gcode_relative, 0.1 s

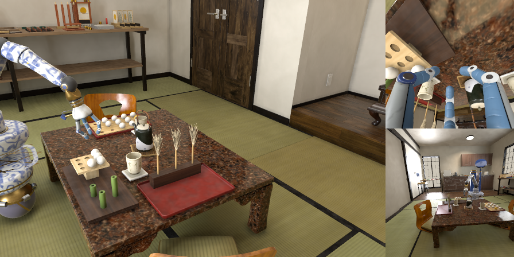R 474 -391 484, 25 -16 -95, 86 49 14, 46, tips 0 -31 147, 26 16 146, -27 16 146. Base. Camera 161 -1752 1099, 50 76 -40, 84 -54 2

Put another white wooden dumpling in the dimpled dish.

G91 G1 X10.3 Y20.8 Z-4.1 A0.2 B0.0 C1.6 S45.6
